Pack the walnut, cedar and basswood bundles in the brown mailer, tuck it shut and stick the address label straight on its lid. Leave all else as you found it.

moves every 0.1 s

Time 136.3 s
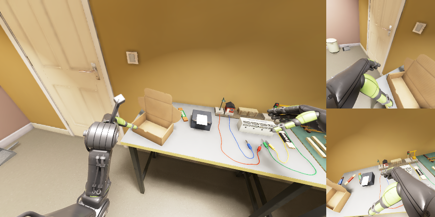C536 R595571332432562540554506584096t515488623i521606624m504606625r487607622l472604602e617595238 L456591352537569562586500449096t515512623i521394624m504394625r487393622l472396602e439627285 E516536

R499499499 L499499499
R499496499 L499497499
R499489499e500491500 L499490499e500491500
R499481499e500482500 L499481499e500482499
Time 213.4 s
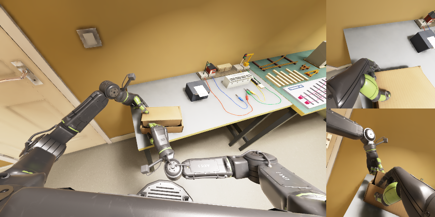C552 R482638324454565561498431572013t515527624i515567625m507544574r490540566l479539560e579612274 L475634353567568470512450414045t517494624i515411625m506457574r490460566l479461560e400602286 E505552

R502488487i499506501 L502505493514502504500t493502499
R503486485i499505501 L502504493514502504500
R511483490 L501504494513502504500t495500500
R525479501501500499500i500497500e524486502 L501505495512501504500
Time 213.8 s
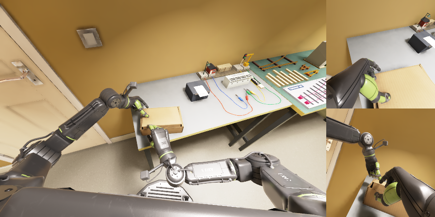C552 R484633319454565561498431572016t515527624i515573626m507544574r490540566l479539560e582612273 L476636352563576482512468406049t515498624i515411625m506457574r490460566l479461560e398604281 E505552

R535477513i500494499e533477505 L501504496510501503500t497498500
R539479521502500498500e535473504 L501503497508501502500t497498500
R539483525502501498500e535473501 L500502498506500502500t498498500
R539486526503501497500e533472498 L500502498t498497500
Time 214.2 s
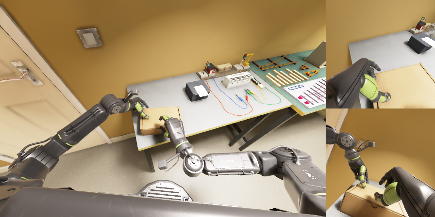C552 R500624327457564563497429570014t515527624i515567625m507544574r490540566l479539560e597601274 L476637352560580491512480403049t515498624i515411625m506457574r490460566l479461560e396605278 E505552

R540490526504501497500i500499500e530473495 Lt499497500
R540495527504501496500 Lt499496500
R540501527504501495500
R540505527505502495500 Lt499496501
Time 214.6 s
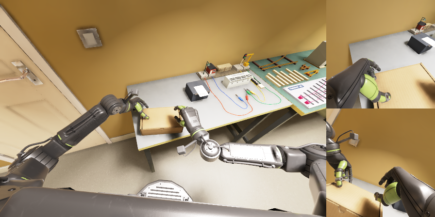C552 R518621339462563567493425566013t515527624i515567625m507544574r490540566l479539560e609590270 L475637351560580491512480403049t516498624i515411625m506457574r490460566l479461560e396605277 E505552

R540508527505502496500e514487491
R539510527504502496500e510489494 Lt499495501
R539511528504502496500e508492495 Lt500495500
R539511528504503496500e505495496 Lt500495500
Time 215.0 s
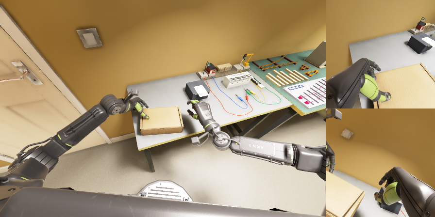C552 R536626351468561572490422561013t515527624i515567625m507544574r490540566l479539560e614586267 L475637351560580491512480403048t516497625i515411625m506457574r490460566l479461560e396605278 E505552

R538511527505503496500e503497498
R538512527504502496500e501498500
R538512528504502496500e499499503 Lt500495500
R537511528504502496500e497500505
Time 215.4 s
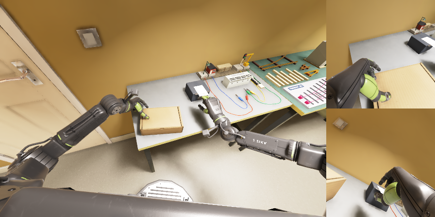C552 R553631364474558577487419557013t515527624i515567625m507544574r490540566l479539560e615584267 L475637351560580491512480403048t516497624i515411625m506457574r490460566l479461560e396605277 E505552

R531510523503502497500e496501506
R524506517503502498500
R514503510
hold
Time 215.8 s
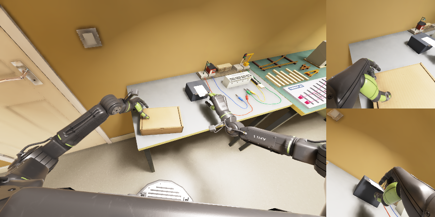C552 R564634371477556580485417554013t515527624i515567625m507544574r490540566l479539560e613585269 L475637351560580491512480403047t517496624i515411625m506457574r490460566l479461560e396605277 E505552

Lt500495501
hold
R500499499 L500501499
R500500503t500504500i500495500 L500497501
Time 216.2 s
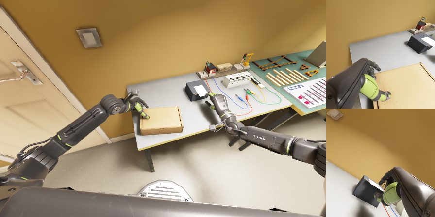C552 R564634372478556580485417554013t515527624i515567625m507544574r490540566l479539560e613585269 L475637351560580491512480403047t517496625i515411625m506457574r490460566l479461560e396605277 E505552

R499501509 L500488504
R497501513 L500481506505501500500t499499500
R497501515t500504500i500495500 L499479504512501500500t498503499e494495498
R496500514i500495500 L498483501516501501500t498504499
